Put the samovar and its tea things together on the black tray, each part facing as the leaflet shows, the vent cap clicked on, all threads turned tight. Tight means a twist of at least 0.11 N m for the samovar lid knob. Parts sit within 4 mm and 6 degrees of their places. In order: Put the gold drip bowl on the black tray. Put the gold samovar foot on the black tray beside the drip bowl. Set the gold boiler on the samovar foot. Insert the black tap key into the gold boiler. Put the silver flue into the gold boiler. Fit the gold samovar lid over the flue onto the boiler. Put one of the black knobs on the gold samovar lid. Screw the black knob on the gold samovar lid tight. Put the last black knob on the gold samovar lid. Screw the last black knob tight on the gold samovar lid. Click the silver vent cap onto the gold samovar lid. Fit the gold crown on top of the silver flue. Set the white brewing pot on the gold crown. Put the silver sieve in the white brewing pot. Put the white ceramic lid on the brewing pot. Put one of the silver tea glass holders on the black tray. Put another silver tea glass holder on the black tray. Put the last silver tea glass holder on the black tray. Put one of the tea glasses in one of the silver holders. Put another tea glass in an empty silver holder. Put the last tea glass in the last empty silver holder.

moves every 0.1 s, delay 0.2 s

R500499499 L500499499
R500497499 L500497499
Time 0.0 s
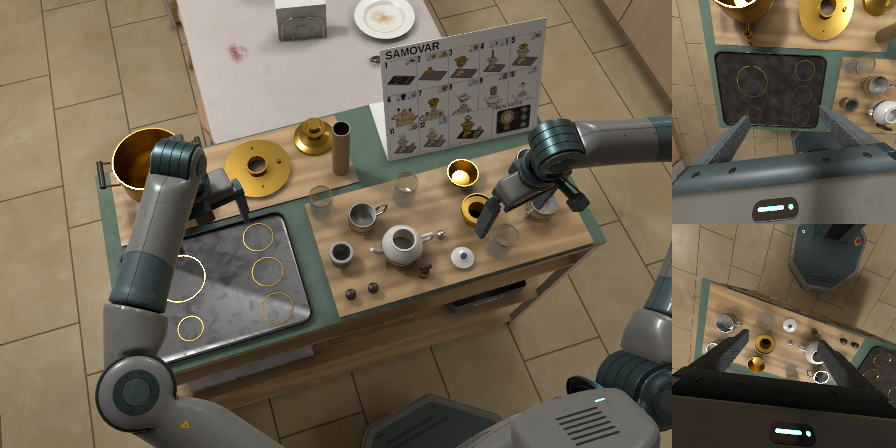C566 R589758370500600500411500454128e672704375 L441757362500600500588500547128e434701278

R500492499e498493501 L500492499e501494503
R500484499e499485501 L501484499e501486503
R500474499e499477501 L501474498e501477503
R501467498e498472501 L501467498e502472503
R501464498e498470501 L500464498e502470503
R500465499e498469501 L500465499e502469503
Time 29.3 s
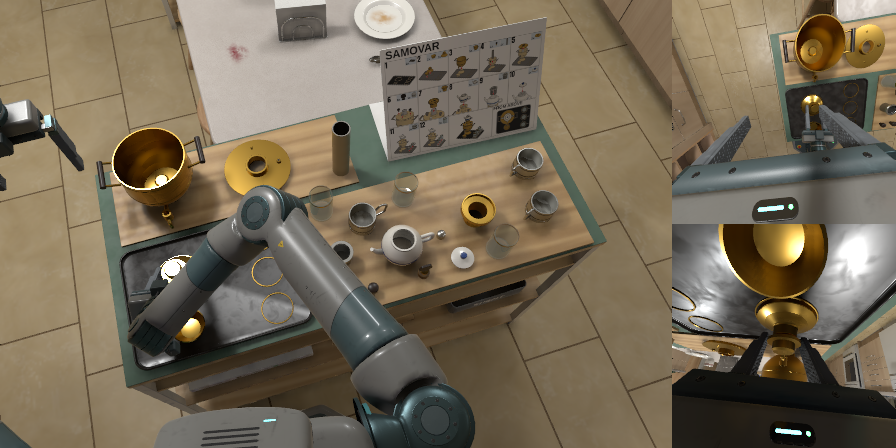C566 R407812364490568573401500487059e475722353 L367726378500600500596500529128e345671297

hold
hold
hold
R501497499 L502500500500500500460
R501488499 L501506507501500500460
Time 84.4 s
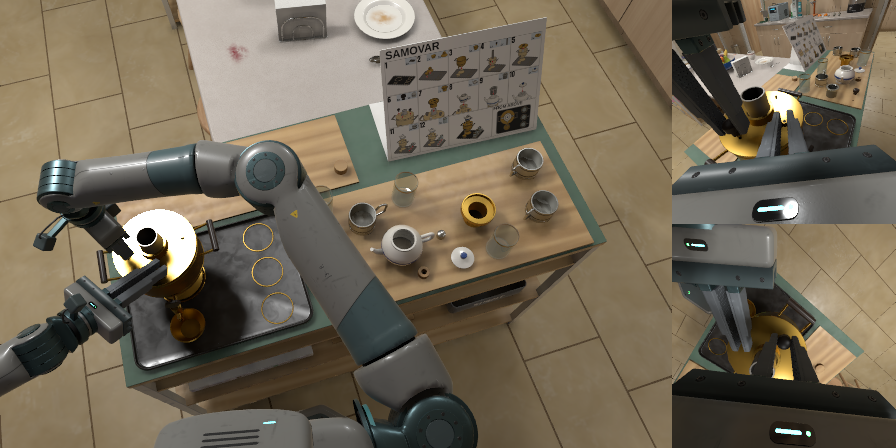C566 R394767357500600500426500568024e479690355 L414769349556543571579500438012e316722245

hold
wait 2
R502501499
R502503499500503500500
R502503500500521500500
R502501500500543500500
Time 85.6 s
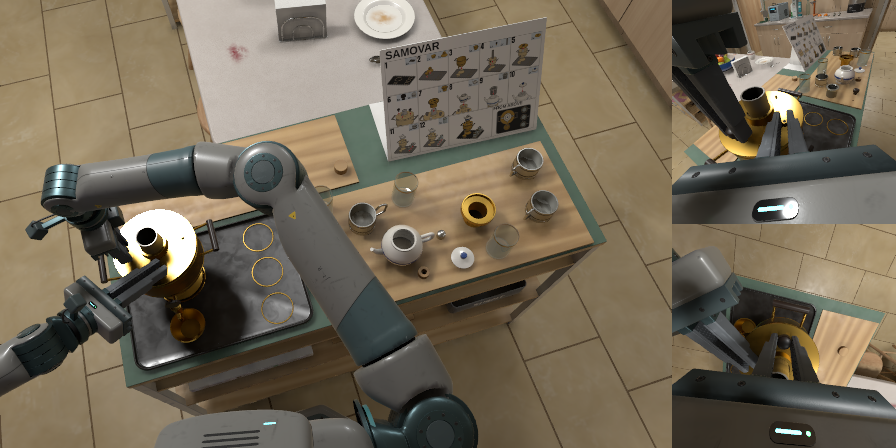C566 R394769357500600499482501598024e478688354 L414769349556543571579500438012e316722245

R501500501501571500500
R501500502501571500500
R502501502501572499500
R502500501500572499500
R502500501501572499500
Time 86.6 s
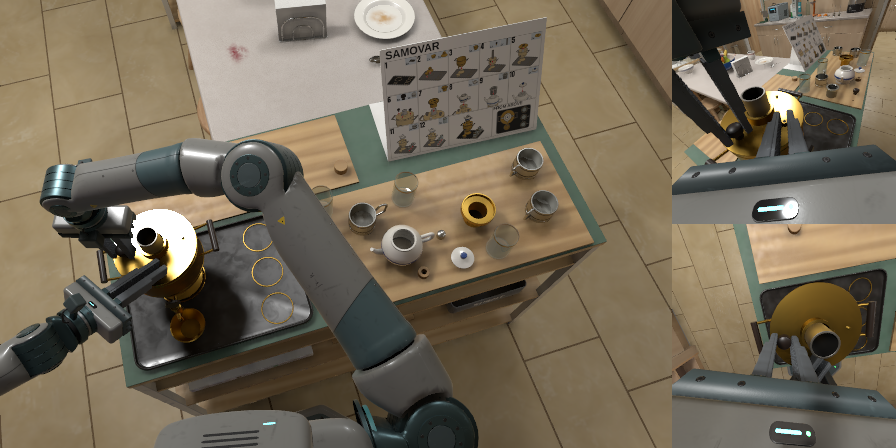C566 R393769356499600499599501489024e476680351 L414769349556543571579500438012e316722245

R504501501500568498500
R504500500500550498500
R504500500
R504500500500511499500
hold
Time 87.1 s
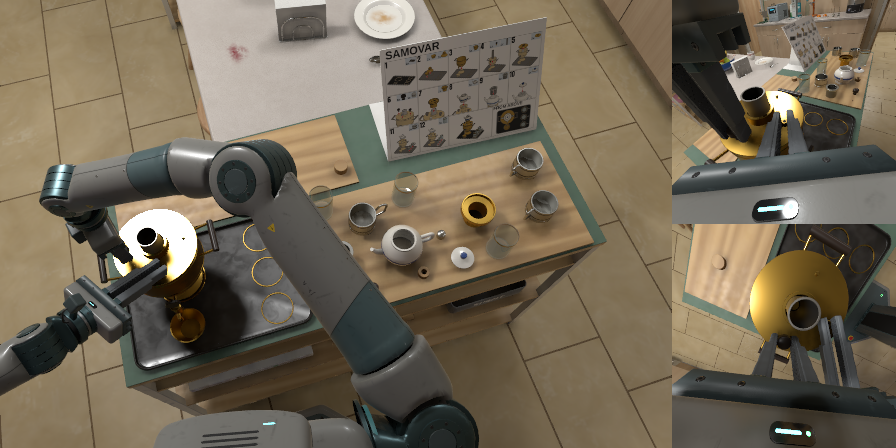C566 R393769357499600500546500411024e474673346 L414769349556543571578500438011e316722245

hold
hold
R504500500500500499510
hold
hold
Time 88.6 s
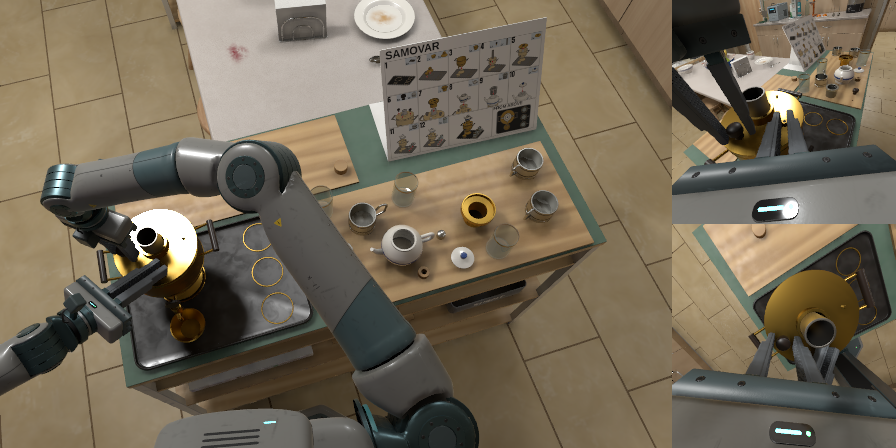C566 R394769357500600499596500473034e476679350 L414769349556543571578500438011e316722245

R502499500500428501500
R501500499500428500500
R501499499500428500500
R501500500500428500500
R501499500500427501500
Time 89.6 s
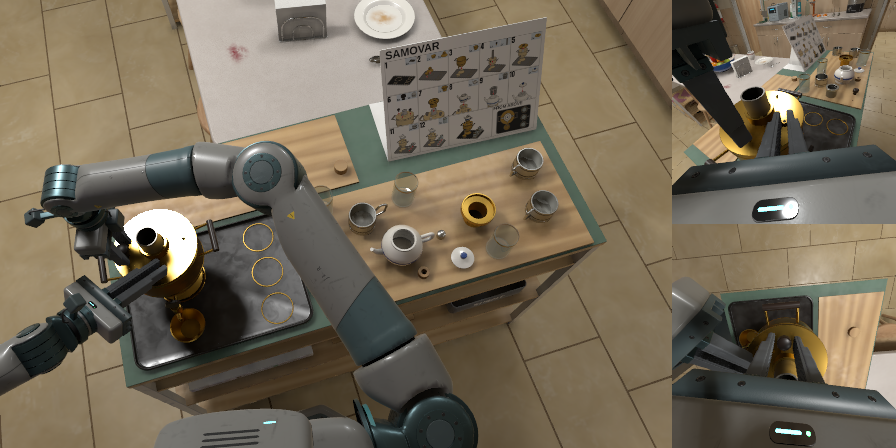C566 R394769357500600500474500597034e478690355 L414769349556543571578500438011e316722245

R501499499500428500500
R501499500500428500500
R502499499500428500500
R502499500500428500500
R501499499500427500500
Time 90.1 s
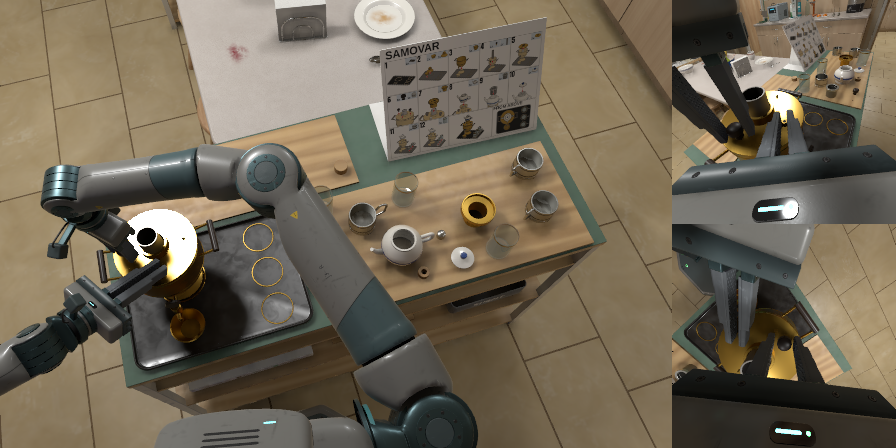C566 R394769357500600500405500530034e479694356 L414769349556543571578500438011e316722245

R501499500500427500500
R501500499500427500500e497505499
R501499499500440500500
R502499499500461500500
hold
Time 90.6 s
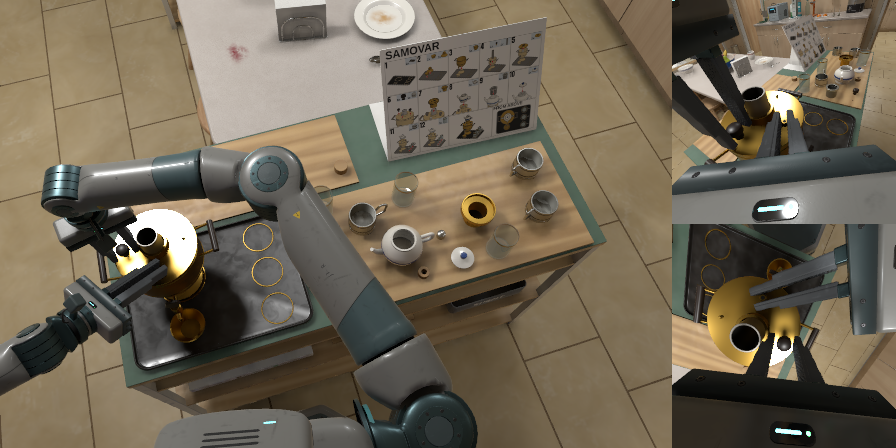C566 R394769357500600500418500443034e479696356 L414769349556543571578500438012e316722245

hold
R501499499500499500484
hold
hold
hold
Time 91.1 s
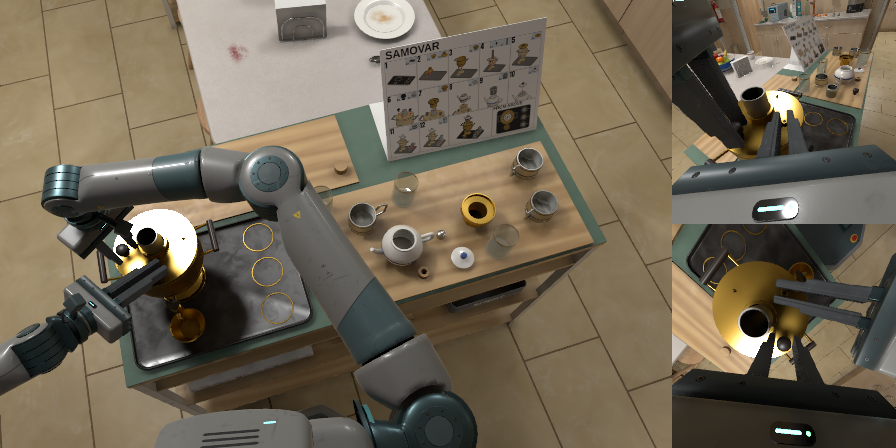C566 R394769357500600500442500419024e479696356 L414769349556543571578500438012e316722245

R501499499500512500493
R501499499500533500504
R501499499500554500500
R501499500500566500500
R501499500500570500500
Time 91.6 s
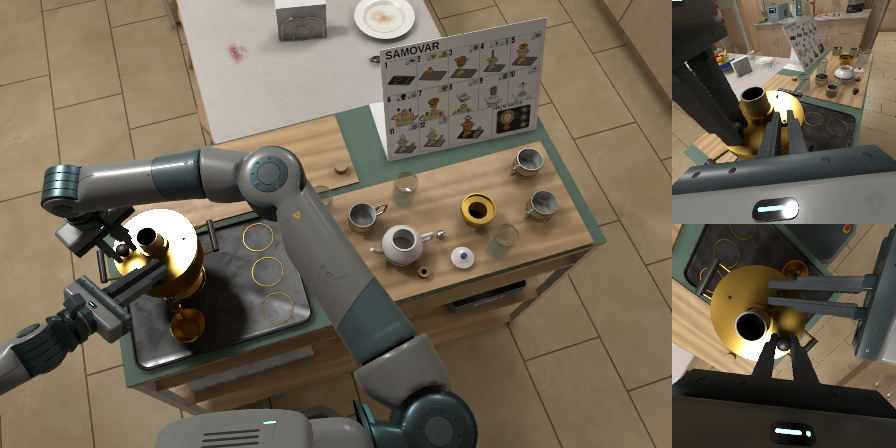C566 R394769357500600500427500431024e479696356 L414769349556543571578500438012e316722245

R502499500500572500500
R502499500500572500500
R502499500500572500500
R502499500500572499500
R503499500500573499500e496491496
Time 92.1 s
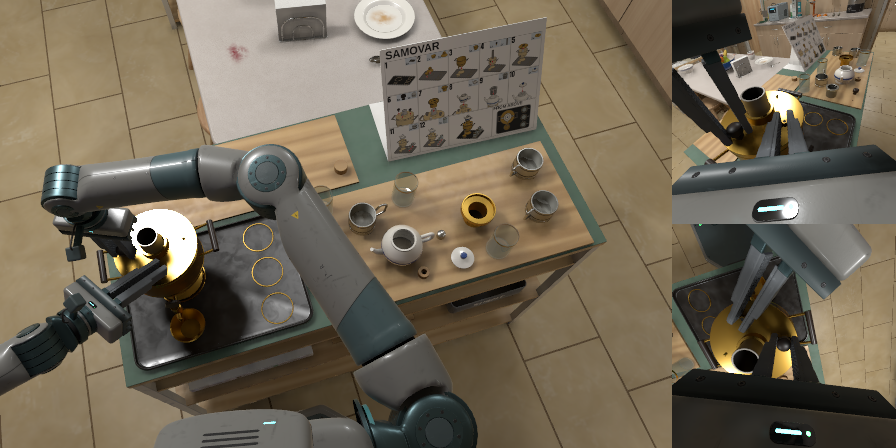C566 R393769357500600499405500531024e479694356 L414769349556543571578500438012e316722245

R503499500500573499500
R503499499500573499500
R503499499500572499500
R503499499500572499500
R503499499500572499500
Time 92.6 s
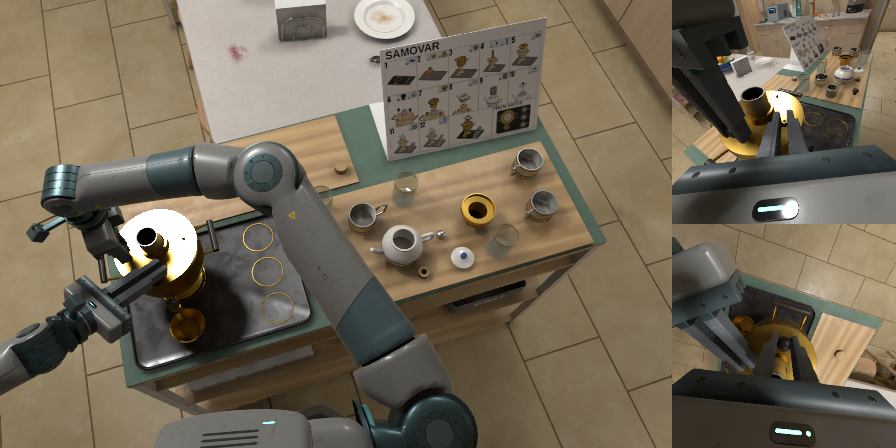C566 R393769357500600500476500597024e478689355 L414769349556543571578500438012e316722245

R503499499500573499500
R503499498500573499500
R503499498500573499500e495489493
R503499498500572500500
R503499498500572500500
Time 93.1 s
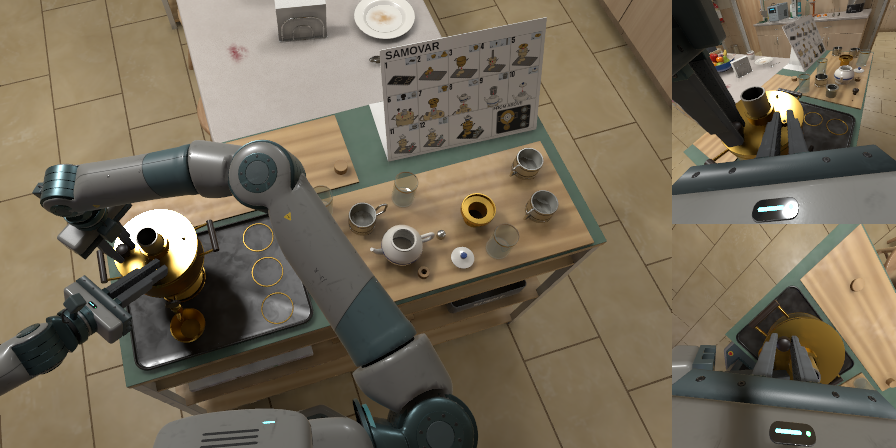C566 R393769357500600500569500572024e477685353 L414769349556543571578500438012e316722245

R503499498499572500500
R502499498499572499500
R502499498499572499500
R502499498500572499500
R502499498500572499500e491485488
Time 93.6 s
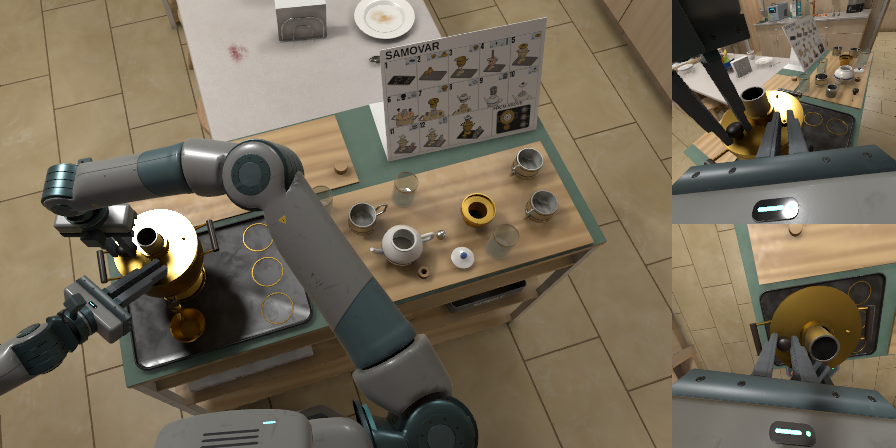C566 R393769357500600499600500490024e477681351 L414769349556543571578500438012e316722245

R502499498500572499500
R501499498500561499500
R501499498500539499500
R501499498500519500500
hold
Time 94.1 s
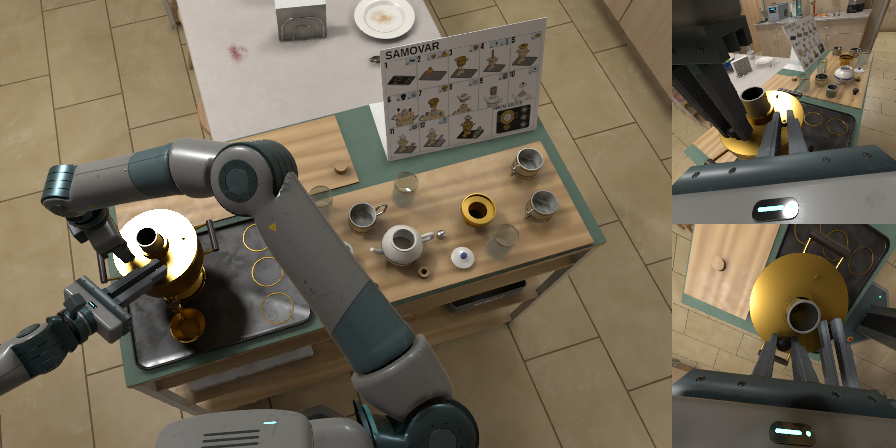C566 R394770357500600500546500411024e474674347 L414769349556543571579500438012e316722245

hold
hold
R501499499499500500510
hold
hold
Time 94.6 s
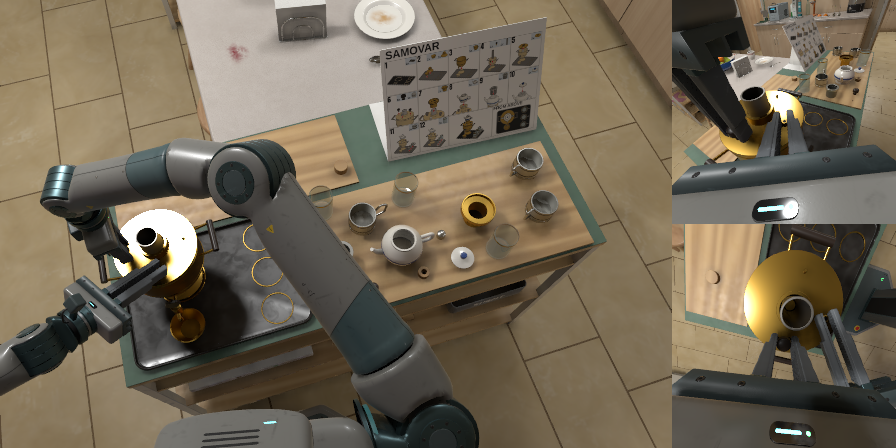C566 R394770357500600500541500409024e474673346 L414769349556543571579500438012e316722245

hold
R502499500500496500500
R502499499500477500500
R501499499500456501500
R501499499500439501500
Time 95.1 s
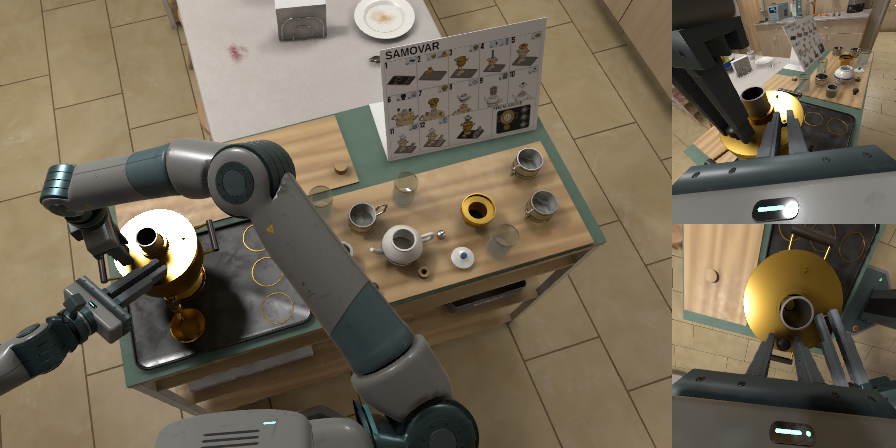C566 R394770357500600499546499411034e474674347 L414769349556543571579500438012e316722245

R502499500500431501500
R502499500501429501500
R501500499501428500500
R501499499500428500500
R501500499500428500500
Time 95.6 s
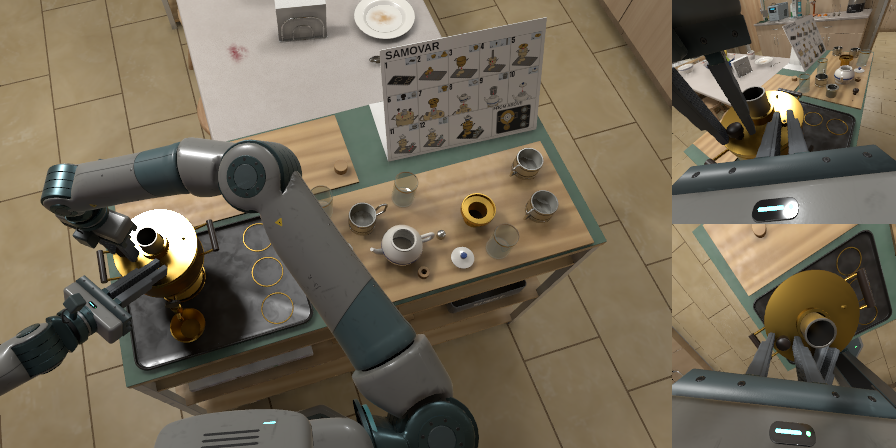C566 R394769357500600499596500472034e476679350 L414769349556543571579500438012e316722245

R502499501500428501500
R502499500500428501500
R501499499500427501500
R501499499500427500500
R501499500500427500500
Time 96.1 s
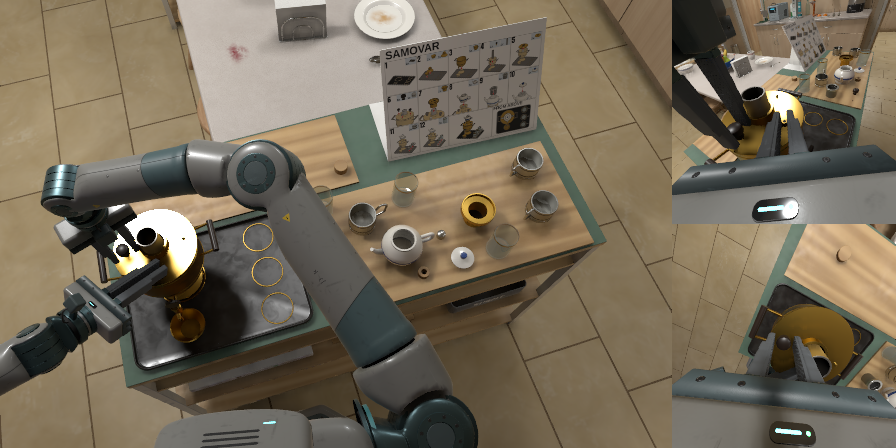C566 R394769357500600500568500574034e478686353 L414769349556543571579500438012e316722245

R501499500500428500500
R502500500500428501500
R501499499500428501500e500509502
R502499499500428500500
R501499499500428500500
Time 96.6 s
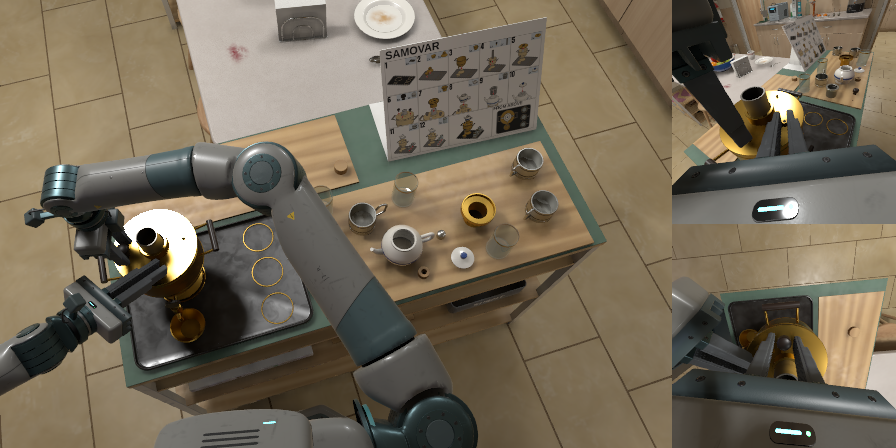C566 R394770357500600500484500599034e478690354 L414769349556543571579500438012e316722245

R501499499500428500500
R501499499500428500500
R502499499500427500500
R502500499500427500500
R501499499500427500500
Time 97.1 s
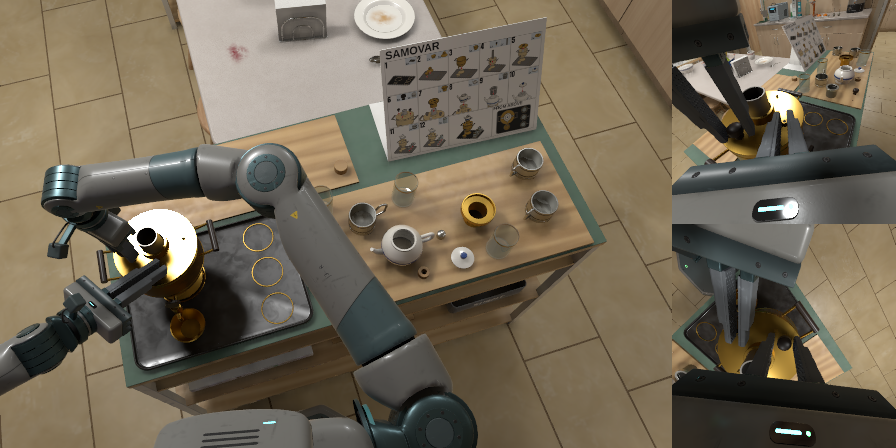C566 R394769357500600500405500530034e479694356 L414769349556543571579500438012e316722245

R501499500500428500500
R501499500500428500500
R501500499500432500500
R501499499500450500500
R502499499500472500500
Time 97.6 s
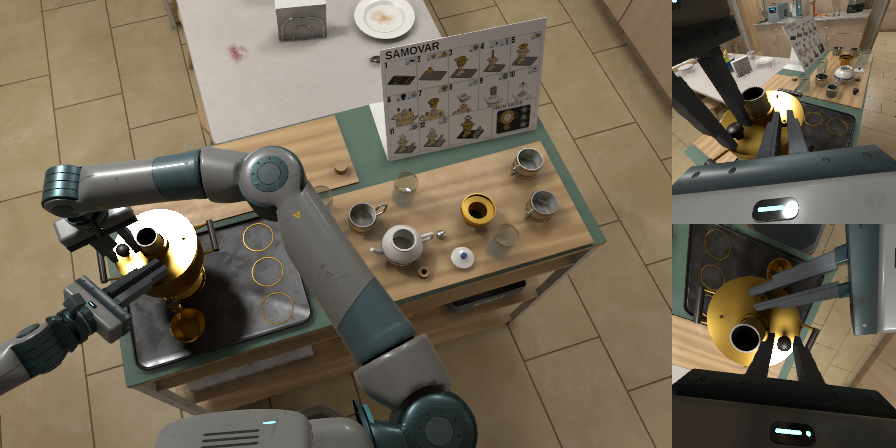C566 R393770357500600500423500436034e479697356 L414769349556543571579500438012e316722245

hold
R501499499500497500484
hold
hold
hold
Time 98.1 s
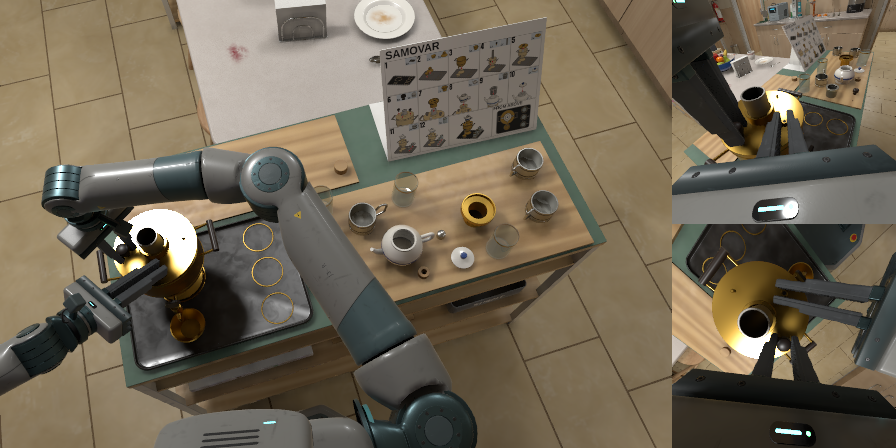C566 R394770357500600500442500419024e479697356 L414769349556543571579500438012e316722245

R501499499500503501493
R501499499500522500504
R501499499500544500500
R501499500500561500500e497492497
R501499500500569500500
R502499500500571500500
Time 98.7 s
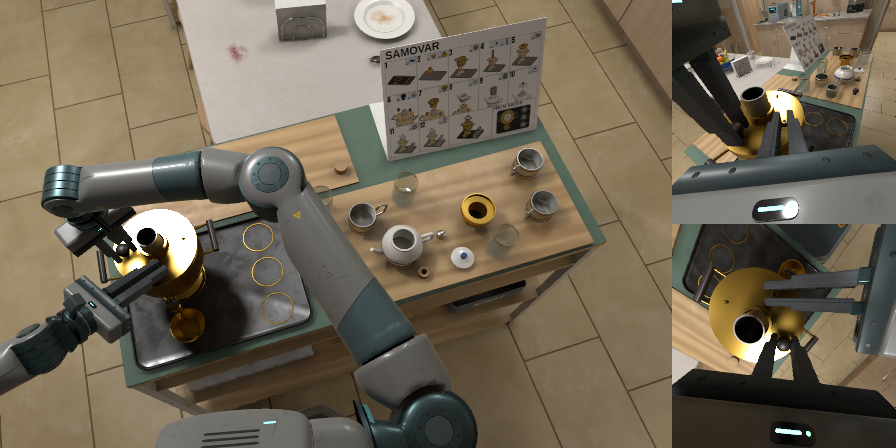C566 R394770357500600500422500438024e479697356 L414769349556543571579500438012e316722245

R502499500500572500500
R502499500500572500500
R502499500500573499500
R502499500500573499500
R503499500500573499500
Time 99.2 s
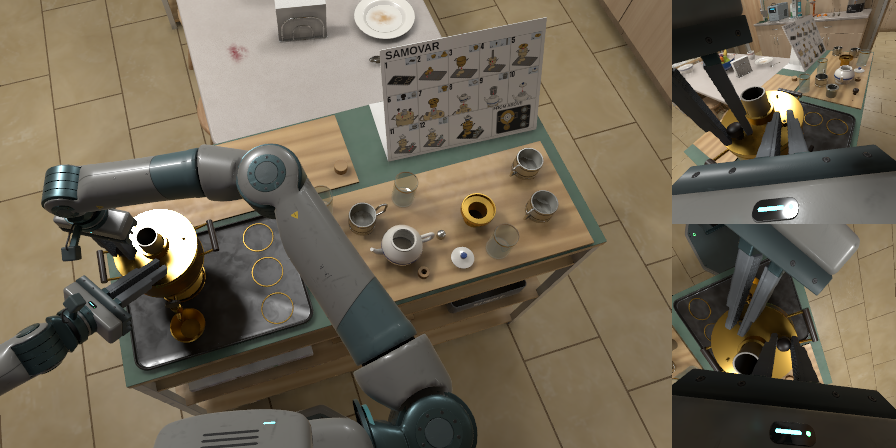C566 R393770357500600500409500540024e479693355 L414769349556543571578500438012e316722245

R503499499500572499500
R503499499500572499500
R503499499500572499500
R503499499500573499500
R503499499500573499500
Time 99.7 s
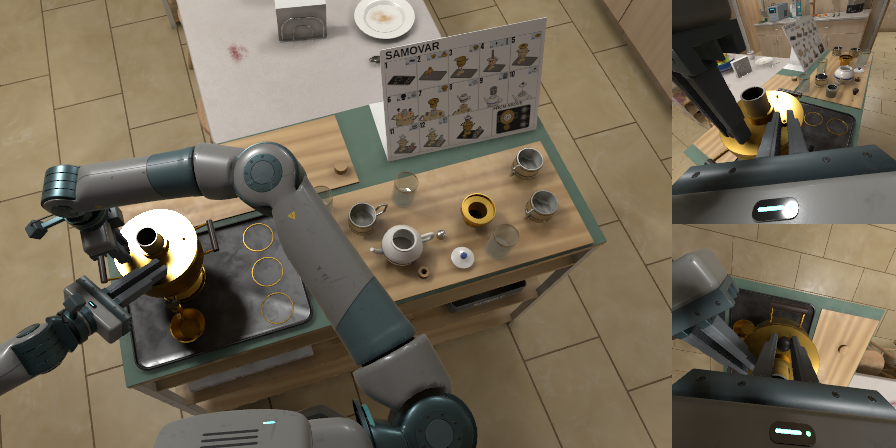C566 R393770357500600500485500599024e478690355 L414769349556543571578500438012e316722245

R503499498500573499500e495490494
R503499498500572499500
R503499498499572500500
R503499498499572500500
R503499498500572500500
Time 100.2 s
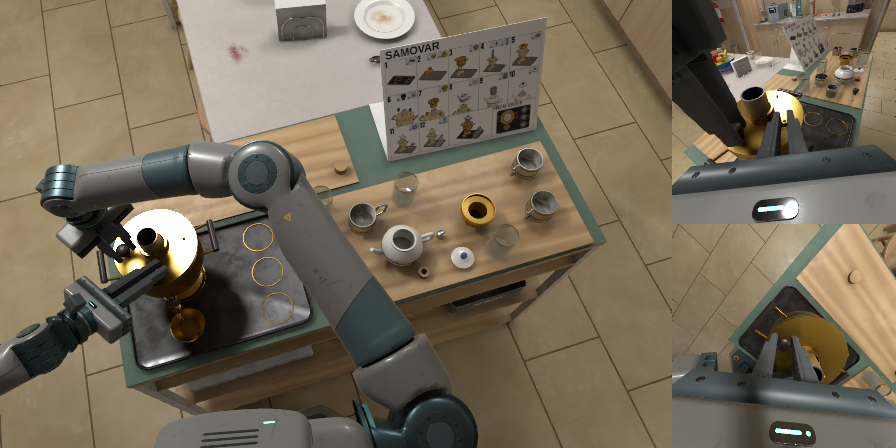C566 R393770357500600500569500572024e477686353 L414769349556543571578500438012e316722245

R502499498500572499500
R502499498500572499500e493488491
R502499498499573500500
R502499497500573500500
R502499498500572500500
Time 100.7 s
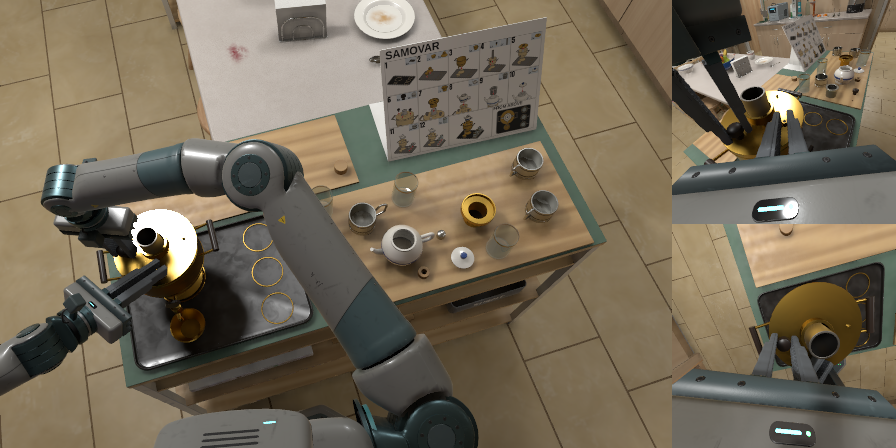C566 R394770357500600500596500471024e476680351 L414769349556543571579500438012e316722245

R501499498500568499500
R501499498500550499500
hold
hold
R501499499499503500500
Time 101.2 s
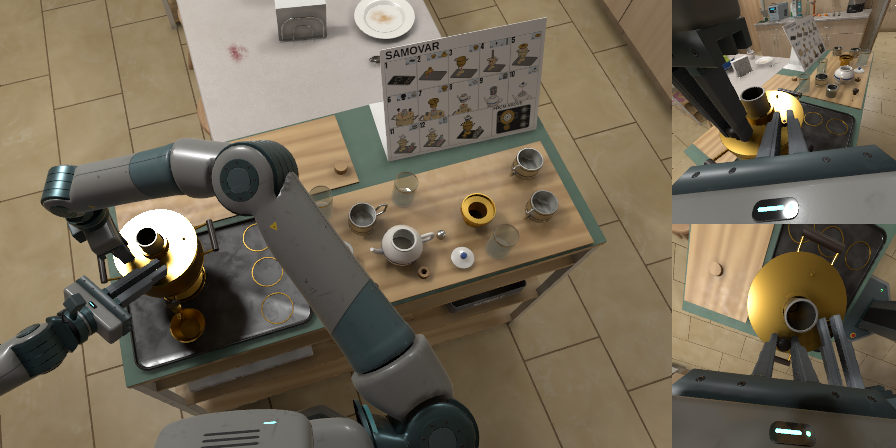C566 R394770357500600500544500410024e474675347 L414769349556543571579500438012e316722245

hold
hold
R501499499500500500510
hold
hold
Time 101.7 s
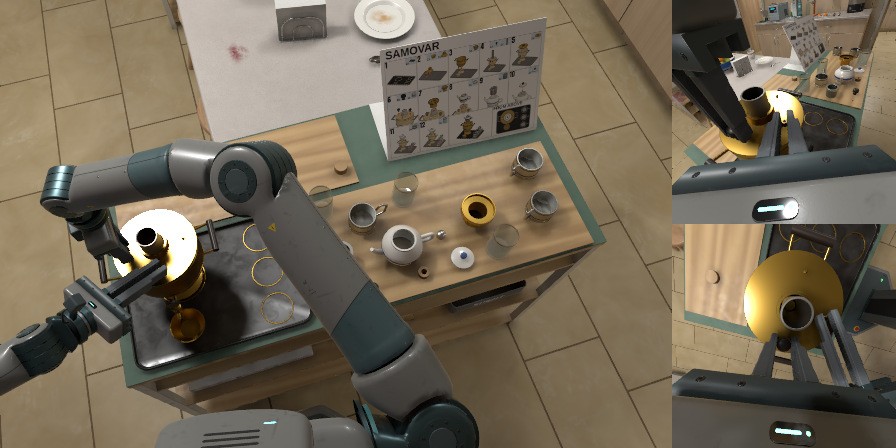C566 R394770357500600500541500409029e474675347 L414769349556543571579500438012e316722245

hold
R502499499499488501500
R502499499499467501500
R502499499500446501500
R501499500500434500500
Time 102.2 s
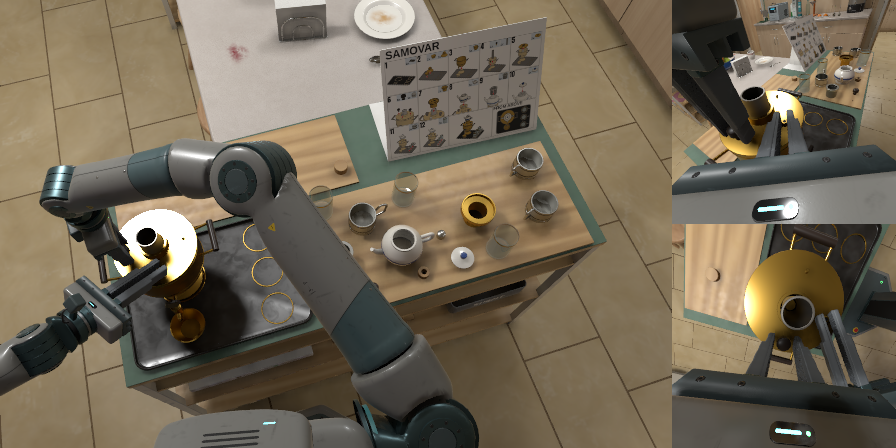C566 R393770357500600500547500412034e474675347 L414769349556543571579500438012e316722245

R501500499500429500500
R501499500500428500500
R502499499500428501500
R502499500500428501500e501513505
R502500500500428501500
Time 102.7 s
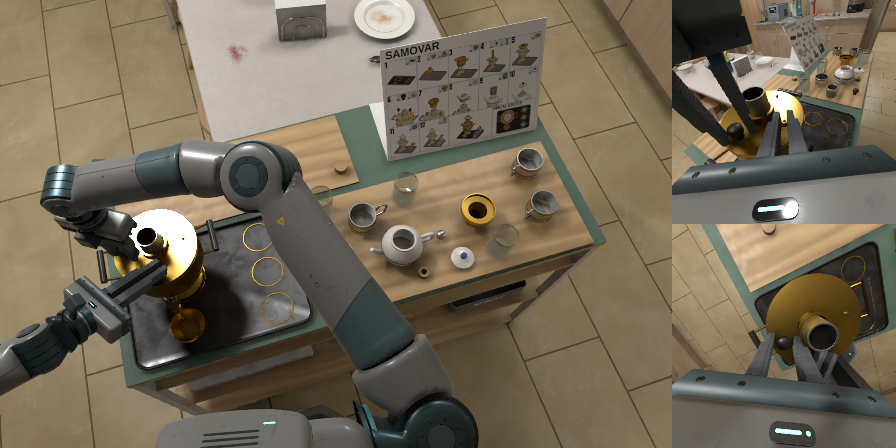C566 R394770357500600499600500493034e476682351 L414769349556543571579500438012e316722245

R501500500500428500500
R501499499500428500500
R501499499500428501500
R502499500500428501500
R501499499500427501500
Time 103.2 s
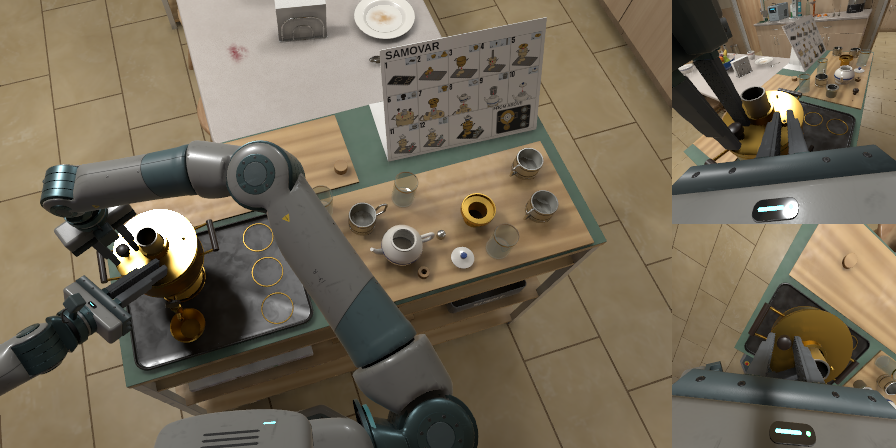C566 R394770357501600499560500580034e477687353 L414769349556543571579500438012e316722245

R501499499500427501500
R501499499500428500500
R501499500500428500500
R502499500500428500500
R501499499500428501500
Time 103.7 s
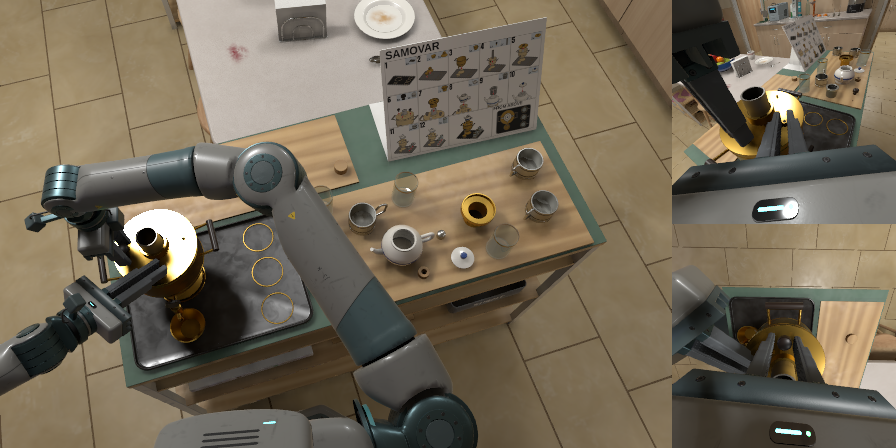C566 R394770357500600500464500593034e478691355 L414769349556543571579500438012e316722245

R502499499500428501500
R501500499500428500500
R501499499500427500500
R501499499500427500500e497506499
R502499499500427500500
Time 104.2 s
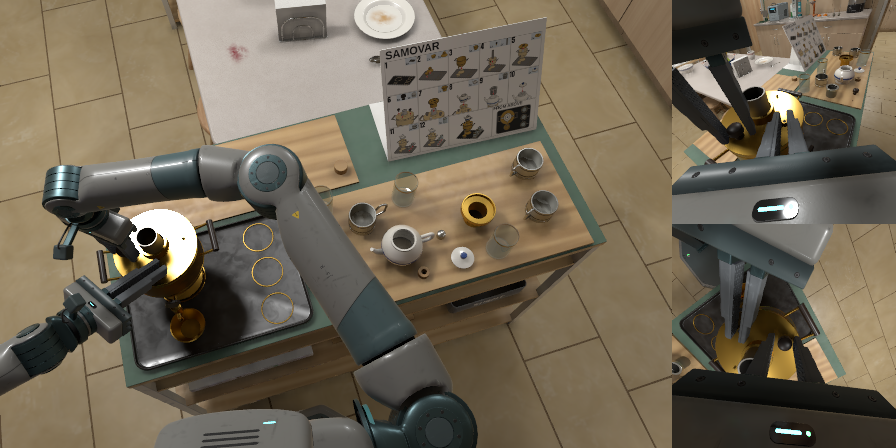C566 R394770357500600500402500520034e479695356 L414769349556543571579500438012e316722245

R502499500500428500500
R501499499500428501500
R501499499500440501500
R501499499500461500500
hold
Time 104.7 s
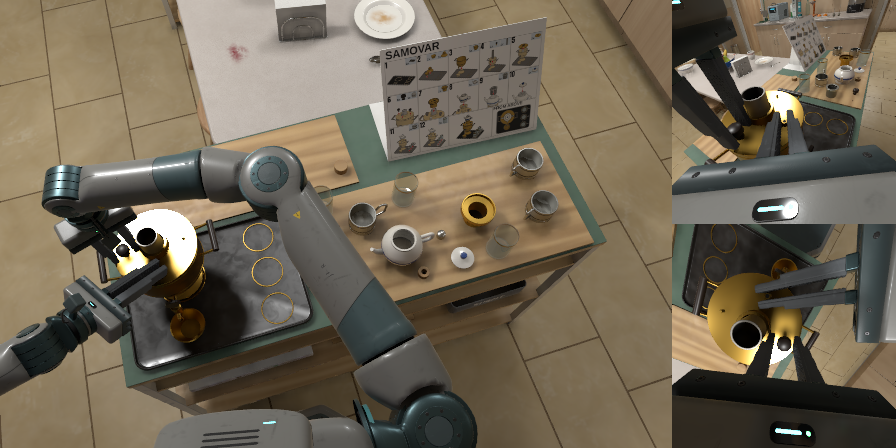C566 R393770357500600500429499429034e479697356 L414769349556543571579500438012e316722245

hold
R501499499500498500484
hold
hold
hold
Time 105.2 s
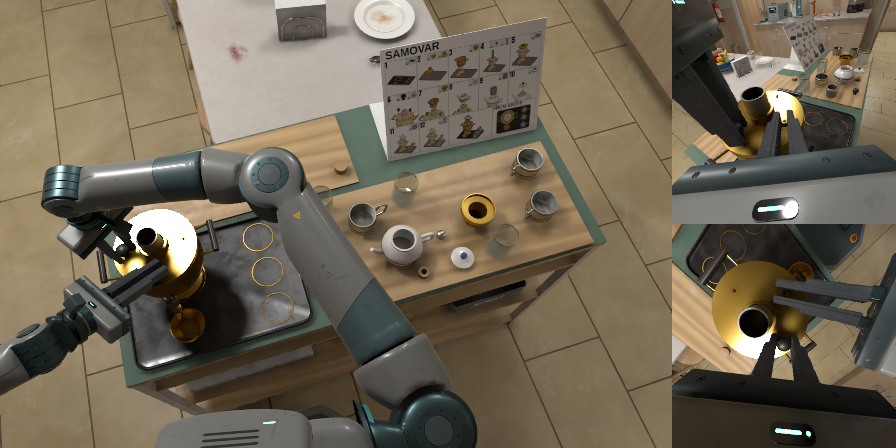C566 R394770357500600500442500418024e479697356 L414769349556543571579500438012e316722245

R502499500500512500493
R502499500500534500504
R502499500500554500500
R502499500500566500500
R502499500500570500500
R502499500500571500500
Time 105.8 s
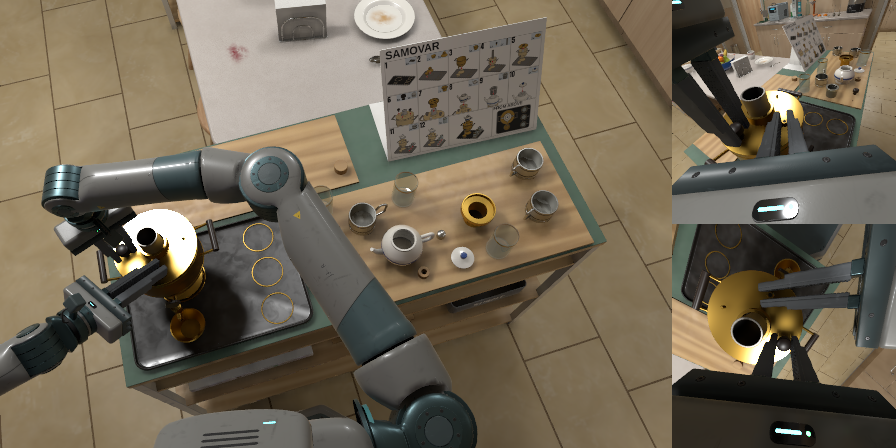C566 R393770357500600499411500453024e479697356 L414769349556543571579500438012e316722245

R502499500500572499500e496492496
R502499500500572499500
R502499500500572499500
R503499500500572499500
R503499499500572499500
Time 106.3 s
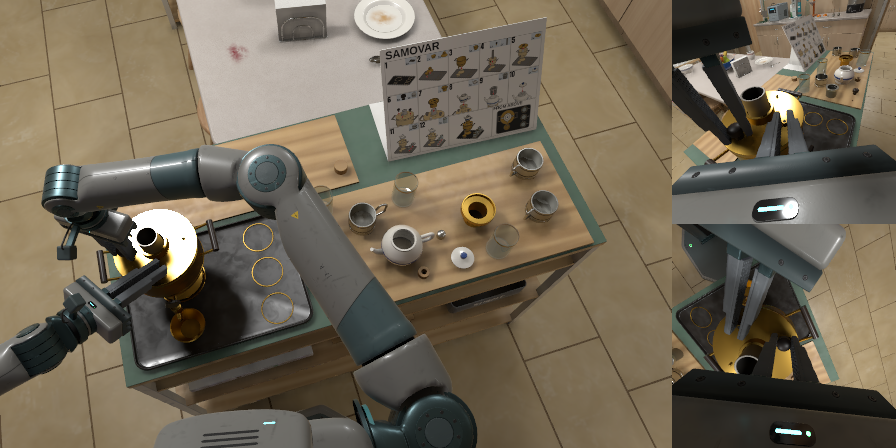C566 R393770357500600499413500549024e479693356 L414769349556543571578500438012e316722245

R503499499500572499500
R503499499500572499500
R503499499500572499500
R503499499500572499500
R503500498500571499500e495489494
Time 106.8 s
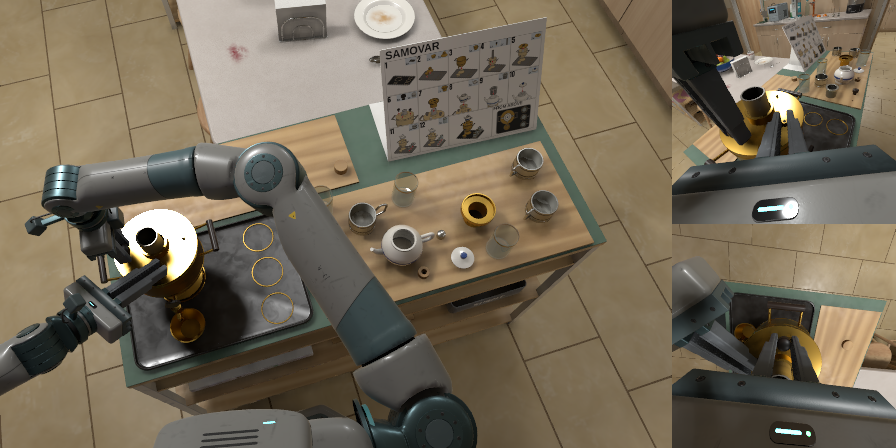C566 R393770357500600500494500600024e478690355 L414769349556543571578500438012e316722245

R503500498499571499500
R503499498499572499500
R503499498499572499500
R502499498500572500500
R502499498500572500500
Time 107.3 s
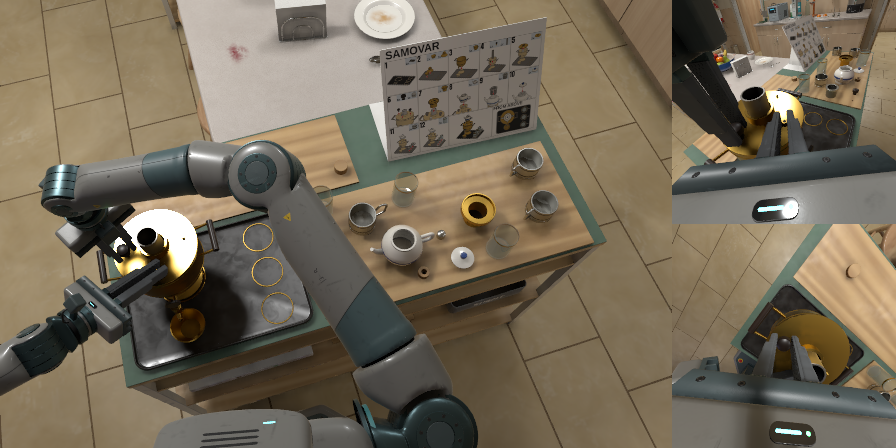C566 R393770357500600499581500559024e477685353 L414769349556543571578500438012e316722245

R502500498500572499500
R502499498500572499500
R502499498500572499500
R502499498500566500500
R502499498500556500500
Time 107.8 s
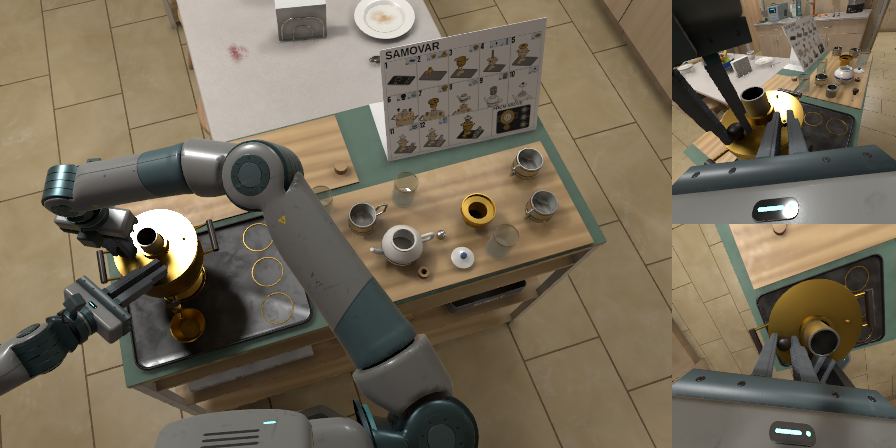C566 R394770357500600500593500464024e476680351 L414769349556543571579500438012e316722245

R501499498500543500500
R501499498499532499500
R501499499500522499500
R502499499
hold
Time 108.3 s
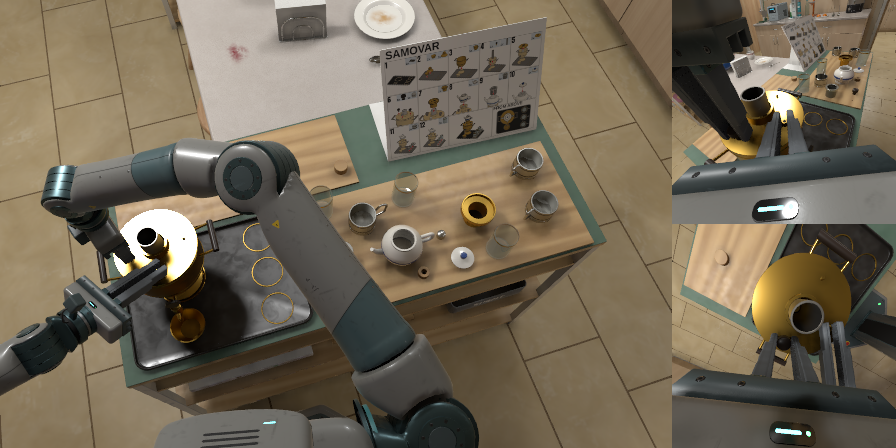C566 R393770357500600499557500418025e475677349 L414769349556543571578500438012e316722245

R503499499500502500500
hold
hold
R502499499500500500513
hold
hold
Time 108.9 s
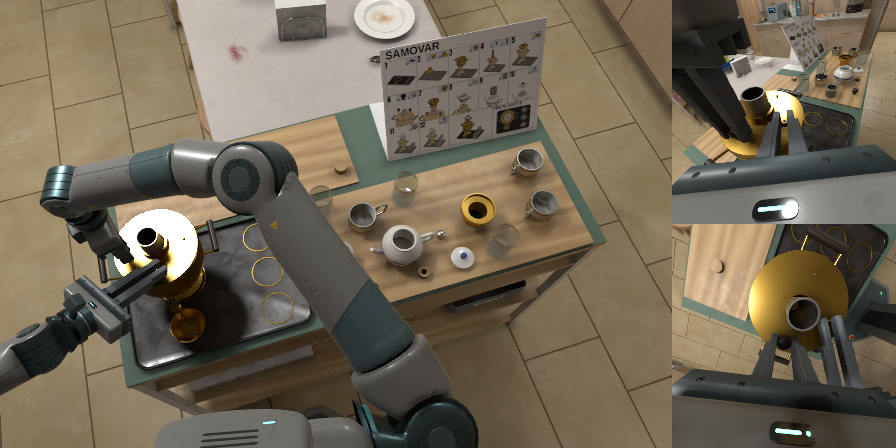C566 R393770357500600500553500415024e475676348 L414769349556543571578500438012e316722245

hold
R502498500
R502489499
R502476499
R502461499500496500500
R505451499500491500500
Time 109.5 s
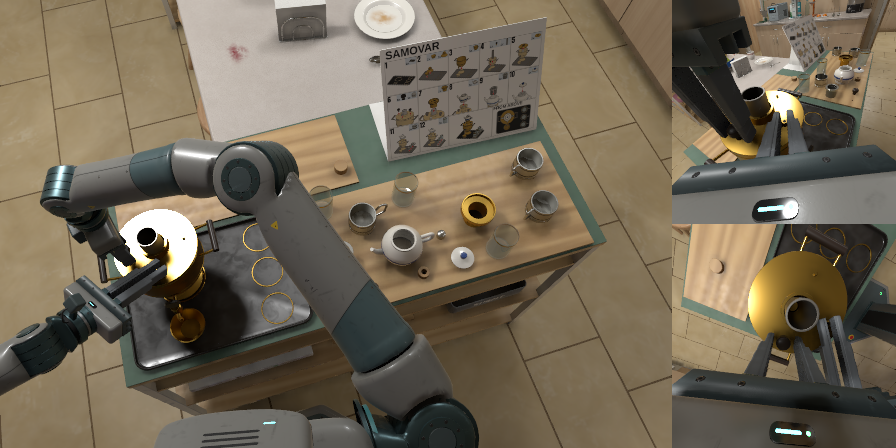C566 R394769357500600500553500415037e475676348 L414769349556543571578500438012e316722245

R514451499500484500500
R525457499500479500506
R538471499499476500500
R547483498499475500500
R556497498499475500500
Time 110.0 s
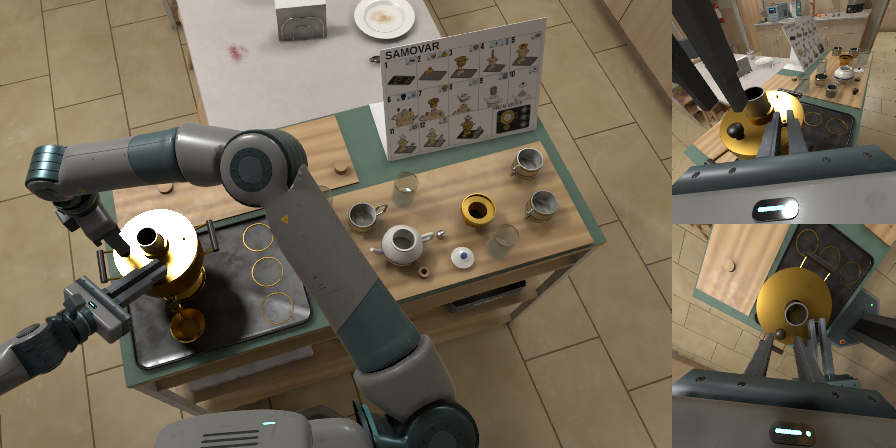C566 R398751357500600500567500426043e483665349 L414769349556543571578500438012e316722245

R562506497500475500500
R566515497500476500500e557496521
R569521497500476500500
R570525497499477499500
R570527496499478499500
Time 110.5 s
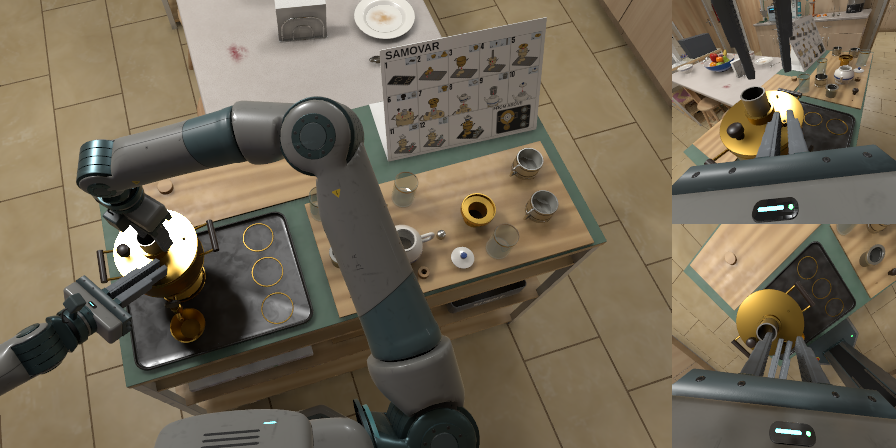C566 R421752356499600500588501453043e506661358 L414769349556543571578500438012e315722245

R570529496499478499500
R570529496500478500500
R570528497500478500500
R570528497500478500500
R570528497500478499500e558517506
